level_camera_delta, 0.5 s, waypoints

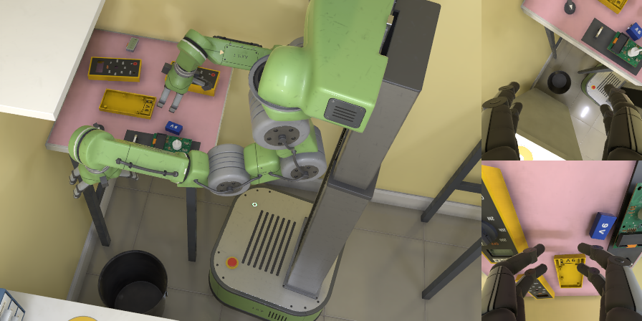R -119 1306 1013, -30 95 9, -22 3 -97, 50, tips 18 -33 147, 18 33 147, -18 33 147, -18 -33 147. L -256 1224 684, -7 97 25, 93 -3 36, 126, tips 18 74 147, 18 -74 147, -18 -74 147, -18 74 147. Base. Camera 1366, 6 85 52, 100 -7 0

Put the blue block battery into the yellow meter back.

R503497465497438493502t500500500i500501500m500501500r500499500 L500500500500500500500 B500500500
